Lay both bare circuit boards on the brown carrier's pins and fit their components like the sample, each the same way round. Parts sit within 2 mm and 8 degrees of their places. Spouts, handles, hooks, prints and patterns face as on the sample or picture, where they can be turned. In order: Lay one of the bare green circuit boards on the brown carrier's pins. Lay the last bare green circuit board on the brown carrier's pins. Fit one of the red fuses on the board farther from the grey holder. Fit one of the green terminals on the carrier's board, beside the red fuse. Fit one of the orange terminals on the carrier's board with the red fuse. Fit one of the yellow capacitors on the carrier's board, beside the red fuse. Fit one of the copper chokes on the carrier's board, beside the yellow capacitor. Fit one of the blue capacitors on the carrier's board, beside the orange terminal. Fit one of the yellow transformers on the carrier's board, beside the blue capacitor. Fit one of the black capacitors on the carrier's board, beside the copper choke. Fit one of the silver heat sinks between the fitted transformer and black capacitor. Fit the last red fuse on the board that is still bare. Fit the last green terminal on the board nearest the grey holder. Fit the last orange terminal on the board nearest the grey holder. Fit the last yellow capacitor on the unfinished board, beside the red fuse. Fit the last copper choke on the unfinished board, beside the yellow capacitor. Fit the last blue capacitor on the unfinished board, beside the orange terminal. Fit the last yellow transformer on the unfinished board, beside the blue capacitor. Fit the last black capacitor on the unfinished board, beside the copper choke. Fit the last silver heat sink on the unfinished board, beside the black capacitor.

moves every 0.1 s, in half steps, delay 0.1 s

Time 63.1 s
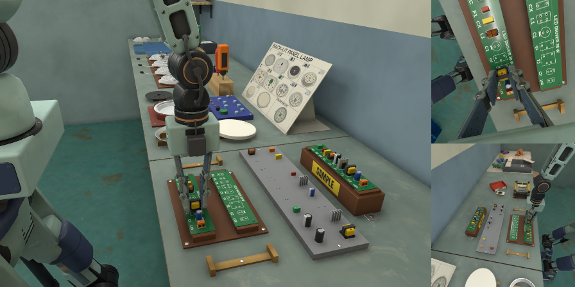C526 R489603391501600500597499525023e457451380

R504510502
R500514500
R498510499
R500504500
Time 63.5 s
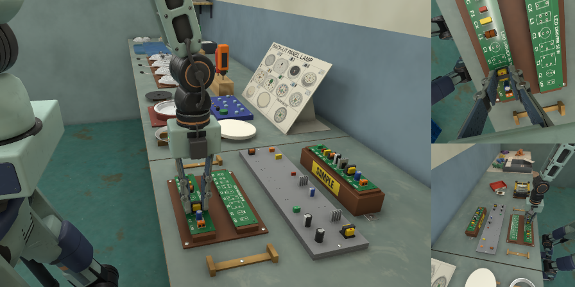C526 R489605391501600500597500525023e459452381

hold
hold
R500502500500500500510
R500502500500500500509
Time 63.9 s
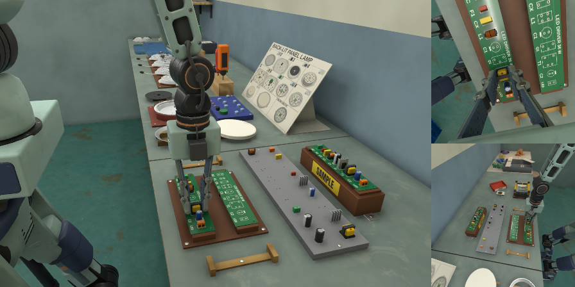C526 R489605391500600500597500525023e459453381

hold
hold
R500492500
R500482500
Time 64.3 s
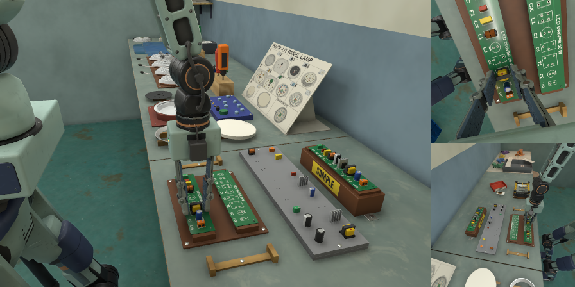C526 R489605391500600500597500525032e459453381

R507472499
R517468496
R543470492
R573480488
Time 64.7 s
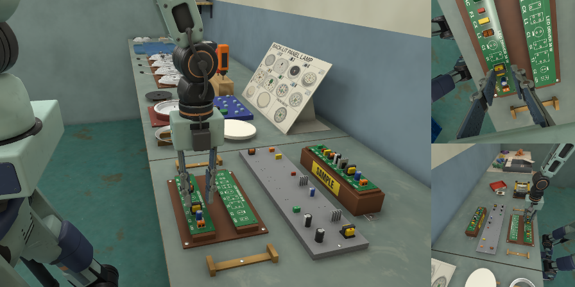C526 R492599390500600500597500525032e455450379

R598490485500500500495
R613496481
R617500481
R615500480e550550489
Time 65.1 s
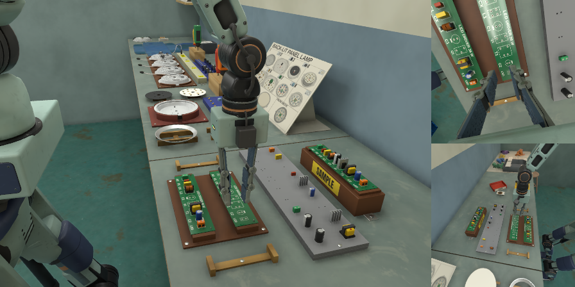C526 R514597387500600500597500525027e461455375

R613500481e547552492
R606502482e545554491
R594504484e542552494
R575508487e535546495
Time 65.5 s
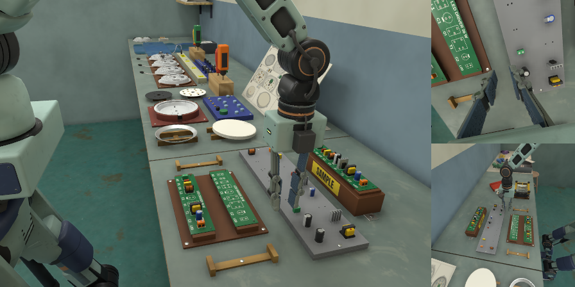C526 R538597383499600500597500525027e472466372

R551512492e525536498
R528514495e515524500
R510512498e506510501
Re502502501
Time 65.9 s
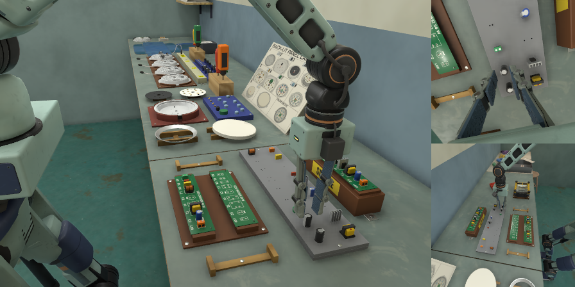C526 R547600382500600500597500525027e478475372

R500500500
hold
hold
R502516501
R502530501
